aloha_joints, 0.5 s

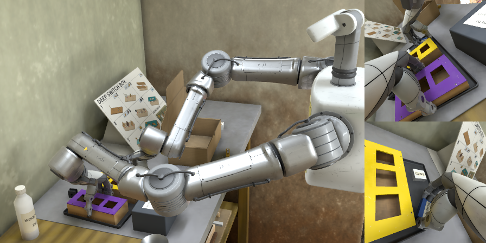R joints 96 14 -107 82 73 -83 134, 687 42 917, -4 -3 -100, 74 -68 -1, 47, tips 13 17 134, 25 79 135, 6 81 135, -11 81 132. L joints 64 41 -46 59 103 -82 -70, 745 245 935, 0 0 -100, 5 100 0, 82, tips 11 -1 134, 25 -100 135, 6 -99 135, -11 -99 131. Torso joints 750. Base. Camera 21 1286 1803, 34 -84 -43, -93 -36 -4
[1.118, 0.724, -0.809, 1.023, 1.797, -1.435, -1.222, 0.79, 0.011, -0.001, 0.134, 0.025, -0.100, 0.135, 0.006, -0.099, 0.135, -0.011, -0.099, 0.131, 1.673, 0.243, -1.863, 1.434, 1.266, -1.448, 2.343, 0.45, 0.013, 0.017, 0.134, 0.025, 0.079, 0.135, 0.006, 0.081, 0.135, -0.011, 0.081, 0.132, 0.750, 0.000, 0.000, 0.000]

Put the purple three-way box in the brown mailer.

[1.118, 0.724, -0.809, 1.023, 1.797, -1.435, -1.222, 0.63, 0.011, -0.019, 0.135, 0.024, -0.088, 0.136, 0.006, -0.094, 0.135, -0.011, -0.098, 0.131, 1.673, 0.243, -1.863, 1.434, 1.266, -1.448, 2.343, 0.28, 0.015, 0.040, 0.129, 0.024, 0.068, 0.133, 0.006, 0.073, 0.134, -0.011, 0.078, 0.131, 0.750, 0.000, 0.000, 0.000]
